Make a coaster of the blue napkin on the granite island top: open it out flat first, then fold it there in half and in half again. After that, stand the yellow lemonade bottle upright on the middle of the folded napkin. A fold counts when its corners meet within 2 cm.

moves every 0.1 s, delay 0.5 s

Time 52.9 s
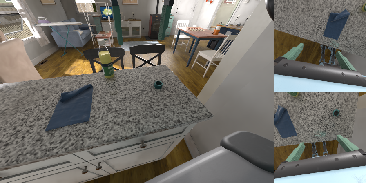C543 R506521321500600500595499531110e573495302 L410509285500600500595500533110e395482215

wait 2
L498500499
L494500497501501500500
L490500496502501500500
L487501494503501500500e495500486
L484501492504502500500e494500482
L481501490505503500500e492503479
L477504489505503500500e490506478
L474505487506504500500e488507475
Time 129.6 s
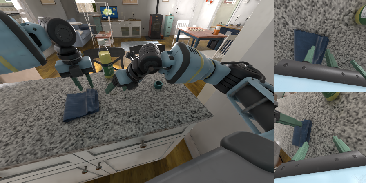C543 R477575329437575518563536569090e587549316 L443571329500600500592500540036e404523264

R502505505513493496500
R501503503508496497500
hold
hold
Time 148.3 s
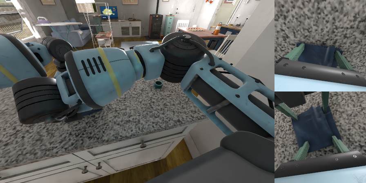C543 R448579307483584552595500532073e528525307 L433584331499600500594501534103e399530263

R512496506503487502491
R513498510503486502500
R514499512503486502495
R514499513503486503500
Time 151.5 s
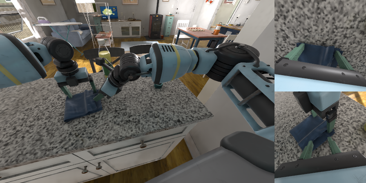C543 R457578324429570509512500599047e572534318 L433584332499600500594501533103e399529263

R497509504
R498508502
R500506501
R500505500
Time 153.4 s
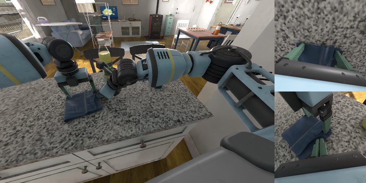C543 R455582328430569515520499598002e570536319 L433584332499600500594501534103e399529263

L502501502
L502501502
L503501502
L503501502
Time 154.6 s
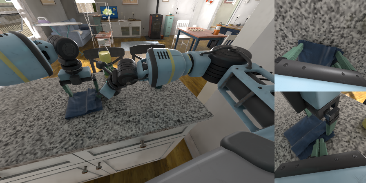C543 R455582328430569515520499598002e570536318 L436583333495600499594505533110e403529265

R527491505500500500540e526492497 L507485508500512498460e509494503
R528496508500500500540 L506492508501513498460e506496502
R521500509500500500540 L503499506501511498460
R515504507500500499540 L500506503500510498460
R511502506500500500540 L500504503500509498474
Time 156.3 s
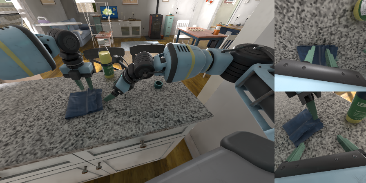C543 R470579332430570515521500598110e584535316 L438580336496600500600504508034e407528267

L501502500
L502502500500500501494
L503502500
L503502500500500501495
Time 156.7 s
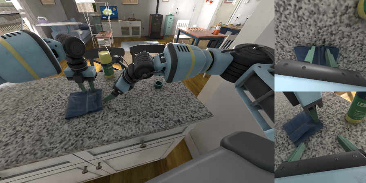C543 R470579332430570515521500598110e584535316 L439583336492600499599508508034e408529268

L503502500500500501500
L502502500
L502502500
hold
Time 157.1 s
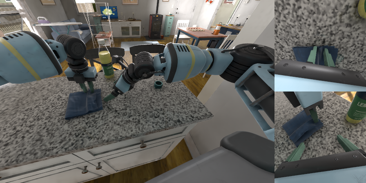C543 R470579332430570515521500598110e584535316 L440584336492600499599508508023e408529268

hold
hold
R499500500500503500480 L502502500500500500494
R498500500500507500460 L503502501500500499491
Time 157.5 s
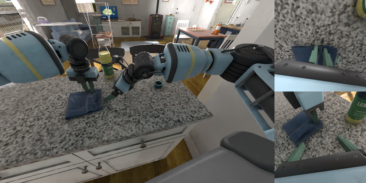C543 R470579332430570515521500598110e584535316 L441584336491600500599509508018e409529268

R497500499500508500500 L504502501500500498496
R496500499500508500462 L504502500500500498500
R496500499500507500500 L504502500500500498500
R495500498500507500470 L504502500500500498500
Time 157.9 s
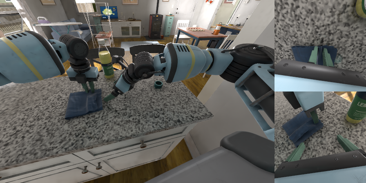C543 R470579332430570516522500597103e584535316 L441584336491600500599509508012e409529269

R492500496 L502502501500500498500
R490500496500502500485 L501501500500500497500
R489500496 L500500500500500491500
R488501496500500500491 L500498500501501485500e483506492
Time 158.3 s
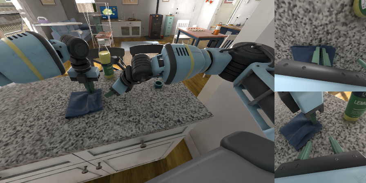C543 R468579331433570524533500594050e581534317 L443584336494600500599506508008e409530269

R487502496 L499495500502500483500
R487502496500500500494 L500493500502500483500
R489502497 L501495500501500483500
R490503498e490497501 L500496500501500484500
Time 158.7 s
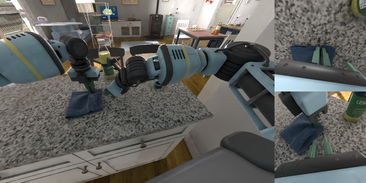C543 R464579329434570527537500593014e577534317 L443584336504600500600496508008e407531268

R492505499e491500500 L500498500501500490500
R493507499e494504501 L500499500
R495507501e496505501
R497509501e497506501 Le500498499
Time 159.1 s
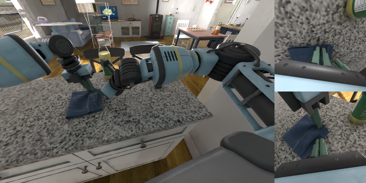C543 R458580328434570527537500593003e571534318 L443581336528596502596472508008e400535264

R498505500e497501500
Re498501500
hold
R500505500
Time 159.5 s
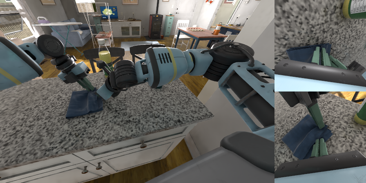C543 R456581328434570527537500593003e568534318 L443580336534594503594466508008e398537263

hold
hold
L502500501
L505500501
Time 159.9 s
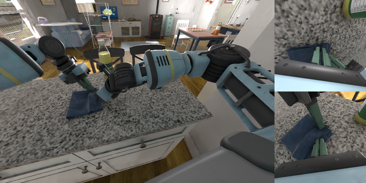C543 R455583328433569527537499593002e568535318 L443581336534594503594466508008e398537263

L507501501
L507501501
L506501500
L505501500
L503501501
hold
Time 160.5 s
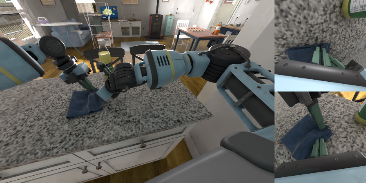C543 R455583328433569527537499593003e568535318 L445581336534594503594466508008e398537264

hold
hold
hold
hold
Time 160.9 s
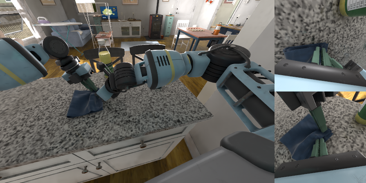C543 R455583328433569527537499593002e568535318 L447581336534594503594466507008e399537264

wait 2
L501502501
L503504501
L503506501
R500504500 L501506500
R503499499 L500504500
R507493499499499499527
R519490499500496500500
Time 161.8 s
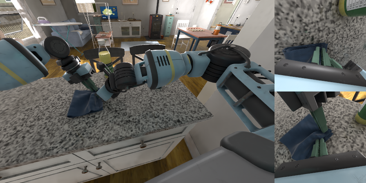C543 R455583328433569527537499593003e568535318 L448582337534594503594466508008e400537264

R530491500500493500540 L500503500499500501500
R532496502500493500531 L500503500498497507500
R527499506500495500540 L500504500498493513500
R522501508500497500529 L500505500497491516500
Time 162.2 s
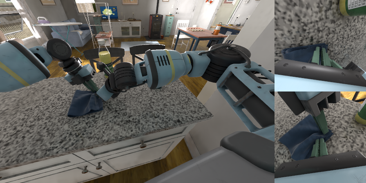C543 R457582328434570527537500593011e569534318 L448583337534594503594466507008e400538264

R520502507500497500540 L500505500497491517500
R515501505500497500527 L500504500496492517500
R510501504500497500500 L500504500497492516500
R504501502 L499503500498495510500
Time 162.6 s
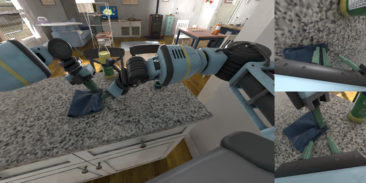C543 R469579329431569521529500596068e583534316 L448583337525597503596475512008e402535266

R501500501e500497500 L498503499499498504505
Re499495500 L496503499e500498500
L496503499500500500508e498497499
L496503499
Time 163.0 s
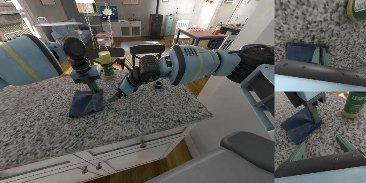C543 R475580331430569518525500597110e590535315 L448584337504600500597496523008e410531269

L497503499499500500507
L496502500
L498503500
L498503500
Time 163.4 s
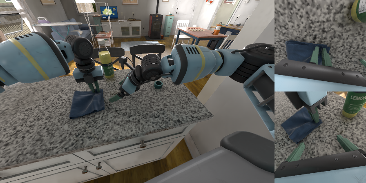C543 R476580331430569518524500597110e590534315 L447584336497600500596503526019e411530270

R500501500
hold
hold
hold
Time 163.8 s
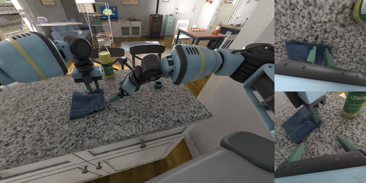C543 R476580331430569518524500597110e590534315 L447584336498600499596502526026e410530269

hold
hold
R500499501
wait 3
L498502500499499506504
L496501499498499510523
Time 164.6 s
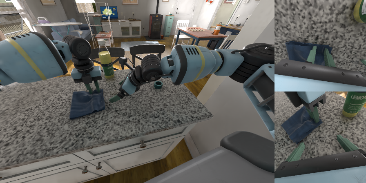C543 R476580331430569518524500597110e590534315 L446584336498600499596502526026e410530269

L495501498
L493502498499500501524
L489503497500500498500
L488503497500501497523
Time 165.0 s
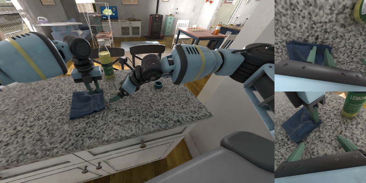C543 R476580331430569518524500597110e590534315 L446584336495600499596505527030e411529270

L486503497500500498500
L487503497500500499522
L488503497500500499500
L491503497500500499506
